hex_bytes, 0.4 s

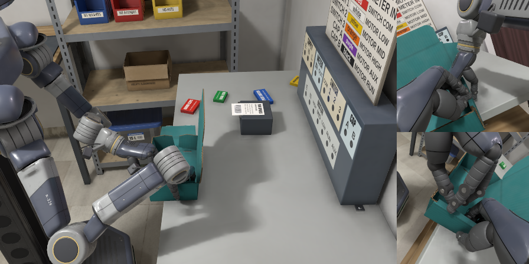R -97 787 731, 1 100 -6, 3 6 100, 3, tips 14 39 123, 20 57 125, 3 58 123, -12 59 121, -27 61 109. L -155 733 741, 43 85 -32, -89 46 3, 0, tips 15 -46 119, 24 -49 125, 5 -49 125, -12 -51 122, -27 -53 109. Base. Camera 1614, -3 61 79, 100 4 0

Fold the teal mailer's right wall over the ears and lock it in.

8048007FD800800800FFF8008008008008008008008008008008008008008008007F5826845800800800FFF80D7E17F7800800800800800800800800800800800800800800800
